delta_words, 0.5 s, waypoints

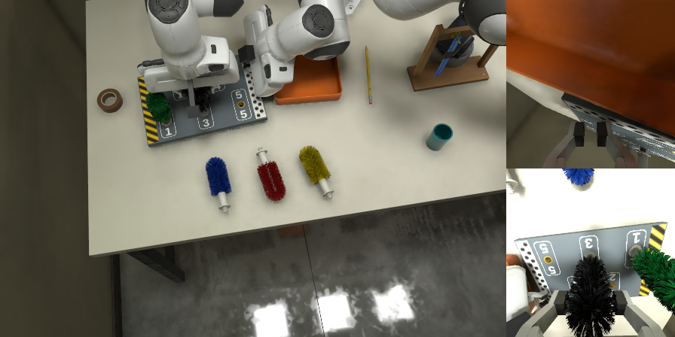R -177 878 540, 0 100 0, -99 0 -11, 50. L -68 966 671, -58 79 22, 14 36 -92, 14. Camera 1013, -5 93 37, 100 6 0

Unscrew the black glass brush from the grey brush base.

R down 1 cw 20 open 12 L down 7 tipaway 0 open 1
